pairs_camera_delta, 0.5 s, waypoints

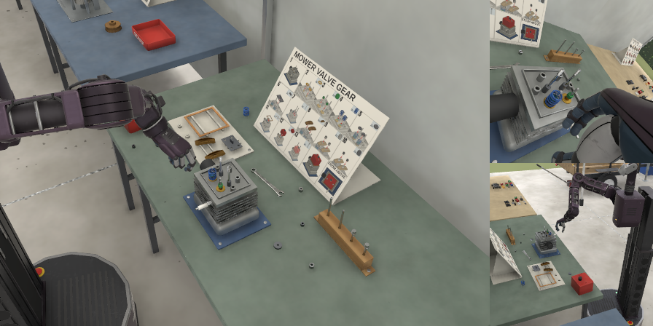R -167 2 1269, 0 69 72, 89 32 -31, 27, tips 13 19 105, 20 60 105, 6 59 105, -9 34 55, -18 33 50. Base. Camera 1080, 1 -71 -70

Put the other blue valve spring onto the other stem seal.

position x=-2 y=+0 z=-1 rotation rx=+0.0 ry=+0.3 rz=+0.2 thumb thumb_x=-1 thumb_y=+1 thumb_z=+0 index index_x=+0 index_y=+0 index_z=+0 middle middle_x=+0 middle_y=+0 middle_z=+0 ring ring_x=+0 ring_y=+0 ring_z=-1 little little_x=+1 little_y=-1 little_z=-1 | base forward=+39 left=-7 turn_left=+5.3
